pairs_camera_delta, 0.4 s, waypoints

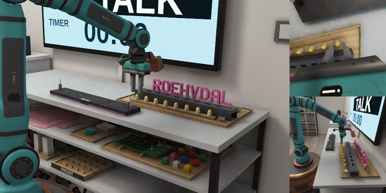R -35 -29 1500, -2 97 25, -80 -17 58, 28. Base. Camera 416, 3 -97 -25

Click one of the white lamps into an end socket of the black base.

position x=+1 y=+27 z=+5 rotation rx=-0.2 ry=+0.3 rz=+0.3 | base forward=+0 left=+0 turn_left=+0.0
